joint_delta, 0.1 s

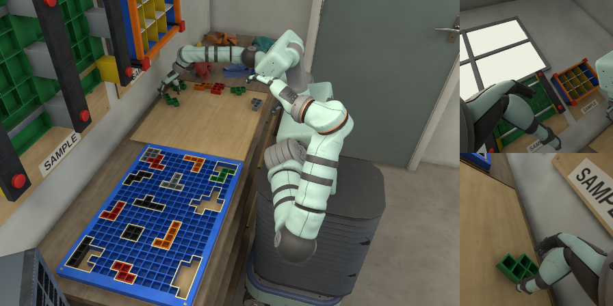R joints 93 64 -70 58 126 -65 -10, 718 -301 56, 0 0 -100, 79 61 0, 62, tips 13 2 105, 18 77 105, 3 76 105. L joints 157 133 -37 130 156 -93 80, 197 265 475, 65 -49 -58, -63 7 -77, 81, tips 13 10 103, 18 -89 104, 3 -90 105. Torso joints 121. Base. Camera 76 1049 954, 19 -74 -65, -96 -26 2

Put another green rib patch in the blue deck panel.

R488503499518488519503500t500499500i500500500 B500500500
